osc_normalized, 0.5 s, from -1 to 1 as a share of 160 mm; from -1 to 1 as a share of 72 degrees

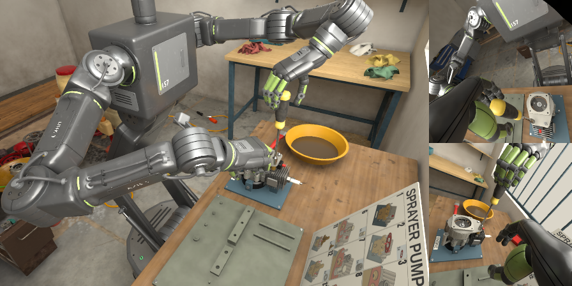R 435 -186 1043, -1 34 -94, 52 81 29, 46, tips 15 16 124, 24 78 125, 7 77 125, -10 41 66, -21 39 60. L 457 -27 1150, 0 -2 -100, 83 56 -1, 47, tips 14 -16 125, 22 -77 125, 4 -78 125, -12 -78 122, -28 -80 110. Base. Camera 604 -639 1476, -40 70 -60, 87 48 -2

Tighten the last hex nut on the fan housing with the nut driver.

[0.000, 0.003, 0.001, 0.000, 0.000, 0.000, 0.04, 0.000, 0.000, 0.000, 0.000, 0.000, 0.000, 0.000, 0.000, 0.000, 0.000, 0.000, 0.000, 0.000, 0.000, 0.000, -0.009, -0.012, -0.004, 0.010, 0.001, 0.638, 0.02, 0.000, 0.000, 0.000, 0.000, 0.000, 0.000, 0.000, 0.000, 0.000, 0.000, 0.000, 0.000, 0.000, 0.000, 0.000, 0.000, 0.000, 0.000]
